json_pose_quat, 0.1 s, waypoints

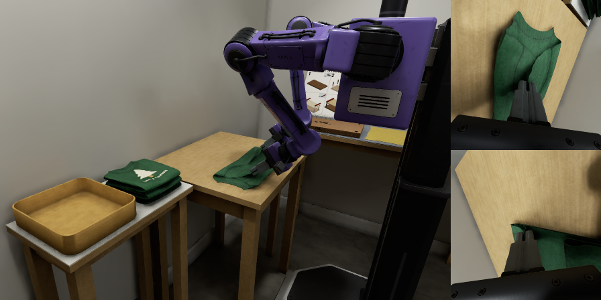R 443 -190 747, 71 0 -70, -70 0 -71, 3. L 364 88 754, 76 0 -65, 65 0 76, 3. Base. Camera 27 920 1149, 46 -82 -34, -87 -50 4
{"right": {"position": [0.443, -0.190, 0.747], "rotation": [0.273, -0.651, 0.653, -0.274], "gripper": 0.003}, "left": {"position": [0.364, 0.088, 0.754], "rotation": [0.297, 0.642, 0.641, 0.299], "gripper": 0.003}, "base": [0.000, 0.000, 0.000]}

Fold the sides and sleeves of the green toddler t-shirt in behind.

{"right": {"gripper": 0.016}, "left": {"position": [0.363, 0.088, 0.754], "rotation": [0.299, 0.643, 0.640, 0.296], "gripper": 0.016}}
